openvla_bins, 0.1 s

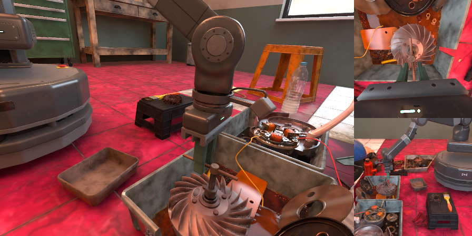R 54 92 369, -5 92 39, -59 29 -76, 24. Camera 378, 5 -92 -39

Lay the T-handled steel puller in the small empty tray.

128 128 128 128 128 128 56
